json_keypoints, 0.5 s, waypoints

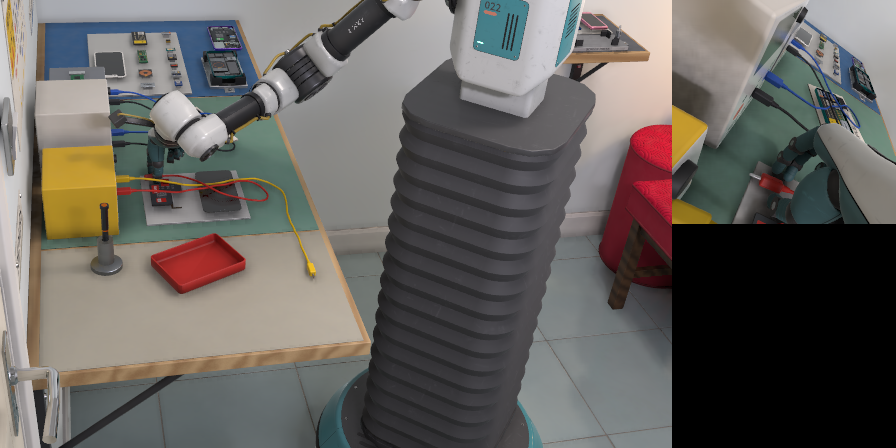R 292 -592 20, 5 -9 -100, -77 -64 2, 20, tips 14 29 124, 24 64 126, 6 64 125, -10 40 66, -21 39 59. Base. Camera 1596 434 1020, -75 -35 -56, -47 88 8
{"arm": {"points": [286.4, -581.3, 139.0, 307.3, -579.2, 19.2, 276.4, -604.6, 20.0], "thumb": [14.4, 29.4, 124.1], "index": [24.1, 64.4, 125.7], "middle": [6.3, 64.4, 124.6], "ring": [-9.9, 40.4, 65.8], "little": [-21.4, 39.4, 59.4]}, "base": [0.0, 0.0, 0.000]}

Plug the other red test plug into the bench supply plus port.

{"arm": {"points": [287.1, -581.1, 136.5, 303.9, -581.5, 16.6, 279.0, -602.0, 17.5], "thumb": [15.4, 30.2, 124.6], "index": [23.5, 60.8, 125.2], "middle": [6.2, 56.0, 125.3], "ring": [-9.9, 40.5, 66.0], "little": [-21.0, 39.5, 59.1]}}
